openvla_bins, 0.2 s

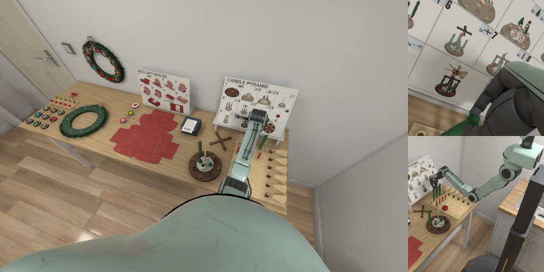R 292 -37 962, 1 59 80, 55 -68 49, 5, tips 19 37 148, 21 71 150, 8 52 80, -13 49 71. Base. Camera 936, 0 -60 -80

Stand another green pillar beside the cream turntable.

128 127 128 128 128 128 0 128 128 128 128 128 128 128 128 126 128 129 126 128 128 128
